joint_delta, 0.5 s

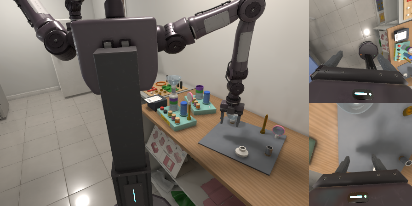R joints 30 118 -108 114 -14 1 116, 69 -536 102, 0 0 -100, -58 -82 0, 68. L joints -30 146 44 94 -84 46 133, 483 251 507, 0 0 -100, 0 -100 0, 110. Torso joints 896. Base. Camera -729 -56 662, 89 -9 -44, -12 -99 -5

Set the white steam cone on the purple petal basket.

R493448261425736529434500 L499501500499500500500500 B500500500
